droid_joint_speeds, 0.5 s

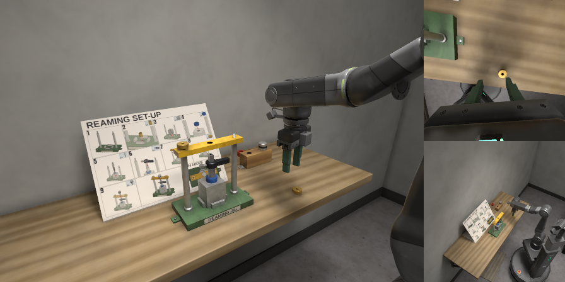R joints -43 13 88 0 79 -15, 392 220 107, 0 1 -100, 85 -53 0, 50. Torso joints 257. Base. Camera -289 275 435, 90 26 -35, 26 -96 -4

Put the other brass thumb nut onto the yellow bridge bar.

[0.14, 0.11, 0.22, 0.00, -0.33, -0.66, 0.55, 0.000, 0.000, 0.000, 0.000]
